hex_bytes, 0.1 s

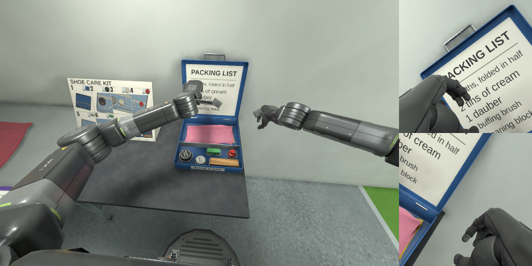R 273 486 484, -7 98 19, 9 -18 98, 12, tips 15 28 124, 15 66 125, 7 44 74, -10 40 66, -22 40 59. L -4 404 579, 10 83 56, -6 56 -82, 43, tips 15 -20 124, 24 -79 125, 6 -77 125, -10 -40 66, -21 -39 60. Base. Head 5 48. Camera 632, 0 75 66, 100 0 0

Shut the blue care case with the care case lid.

7AB8117C1800800800DE980080080080080080080080080080080080080080080086D72376E8D88067FBBB57FF7D68007FD827800800824800800800800800800800800800800800800
